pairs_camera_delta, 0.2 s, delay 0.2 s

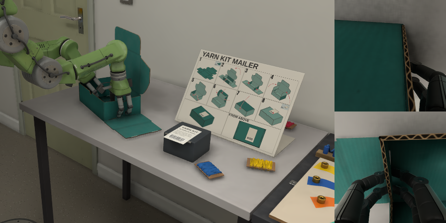R -180 6 1534, 3 89 45, -55 -36 75, 0, tips 18 -6 145, 18 8 146, -18 7 143, -18 -6 143. L -304 -76 1706, 41 72 56, -56 -29 78, 29, tips 18 21 131, 18 -24 131, -18 -21 130, -18 33 146. Base. Camera 642, 5 -92 -40

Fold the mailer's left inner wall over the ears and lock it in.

R: position x=-2 y=+16 z=+3 rotation rx=-0.8 ry=-0.1 rz=+0.3 thumb thumb_x=+0 thumb_y=+11 thumb_z=-6 index index_x=+0 index_y=-9 index_z=-2 middle middle_x=+0 middle_y=-12 middle_z=-4 ring ring_x=+0 ring_y=+12 ring_z=-4 | L: position x=-3 y=+21 z=+10 rotation rx=+1.3 ry=-0.5 rz=+1.0 grip=-3 thumb thumb_x=+0 thumb_y=+0 thumb_z=+0 index index_x=+0 index_y=+2 index_z=+0 middle middle_x=+0 middle_y=-1 middle_z=+0 ring ring_x=+0 ring_y=+0 ring_z=+0 | base forward=+0 left=+0 turn_left=+0.0
